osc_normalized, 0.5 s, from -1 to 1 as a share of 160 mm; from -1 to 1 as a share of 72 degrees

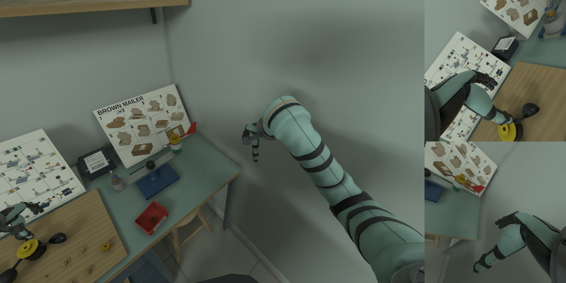R 452 -214 302, -1 0 -100, 100 -2 -1, 81, tips 13 -10 103, 18 89 104, 3 90 105. L 418 470 140, 0 -1 -100, -98 -22 0, 66, tips 12 0 105, 20 -79 105, 5 -78 106. Base. Camera 100 -16 684, 71 -15 -68, -20 -98 1

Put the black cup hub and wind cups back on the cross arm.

[0.000, 0.002, 0.000, 0.000, 0.000, 0.000, -1.00, 0.000, 0.000, 0.000, 0.000, 0.000, 0.000, 0.000, 0.000, 0.000, -0.191, 0.314, -0.274, 0.001, 0.003, 0.059, -0.64, 0.000, 0.000, 0.000, 0.000, 0.000, 0.000, 0.000, 0.000, 0.000, 0.000, 0.000, 0.000]
